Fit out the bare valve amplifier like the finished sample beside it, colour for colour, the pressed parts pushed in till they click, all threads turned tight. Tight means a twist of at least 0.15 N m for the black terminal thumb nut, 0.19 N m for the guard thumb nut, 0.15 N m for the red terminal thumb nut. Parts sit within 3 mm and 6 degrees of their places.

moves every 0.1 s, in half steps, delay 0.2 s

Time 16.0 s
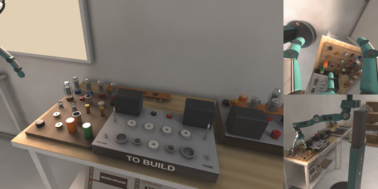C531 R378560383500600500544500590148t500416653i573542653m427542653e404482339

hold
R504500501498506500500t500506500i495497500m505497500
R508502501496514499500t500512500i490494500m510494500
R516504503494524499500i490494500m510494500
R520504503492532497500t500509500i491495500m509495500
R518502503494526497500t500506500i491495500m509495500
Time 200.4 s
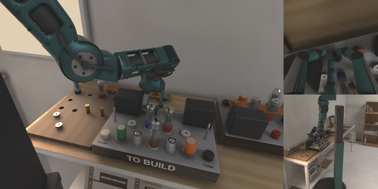C531 R512600394501600500552500414031t500476653i522513653m480511652e465531344

R517500495
R534500517
R542500527
R540498527t500504499
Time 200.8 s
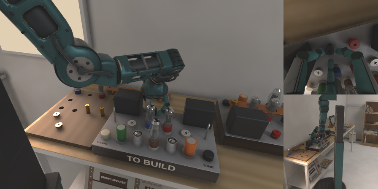C531 R513600387500600500551500414031t500475653i521512653m480512652e466531341

R515500523
R483500520
R462498520
R452498523t500499500
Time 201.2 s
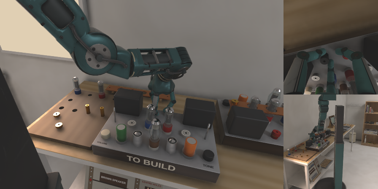C531 R520601392500600500551500414030t500477653i520512653m480512652e473527346

R462500512m506497499
R481500495m506496499
R495502469m502499500
R503500454
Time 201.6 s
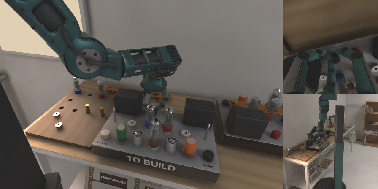C531 R512600395501600500552500414031t500476653i520512653m478513653e467530345

R503502454
R505502468t500501500
R517500495t500501500
R534498516
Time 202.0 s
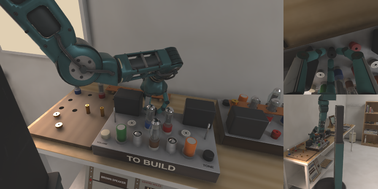C531 R513600389500600500551500414031t500476653i521512653m480511653e464532341

R543500525
R540500527
R513500522t500505498
R483498520t500501499
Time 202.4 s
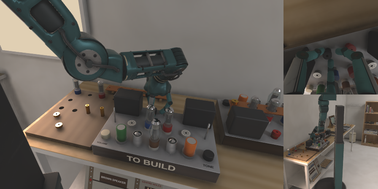C531 R517600390500600500552500414032t500473654i520512653m480511653e470528344

R462498520
R450500522
R459500514
R479500495m506496497
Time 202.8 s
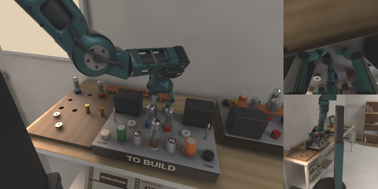C531 R517600393500600499551499414033t500477652i520512653m475515654e470528346

R494502471m502499499
R503500454
R506502452
R505502466t500500501
